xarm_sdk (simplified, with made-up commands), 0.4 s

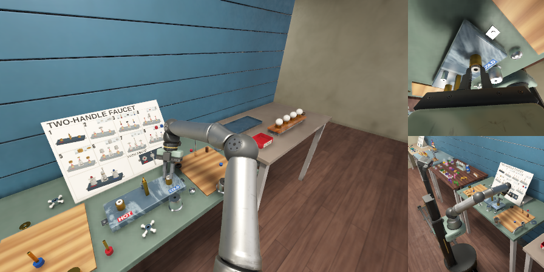R 541 -120 76, -28 35 -89, -75 -66 -3, 20. Base. Camera 3 94 595, 68 -54 -49, -62 -79 0
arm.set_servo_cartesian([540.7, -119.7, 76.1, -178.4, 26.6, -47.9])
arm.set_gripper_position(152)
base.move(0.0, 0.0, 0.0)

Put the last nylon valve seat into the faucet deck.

arm.set_servo_cartesian([540.7, -119.7, 76.1, -178.3, 26.6, -48.0])
arm.set_gripper_position(237)
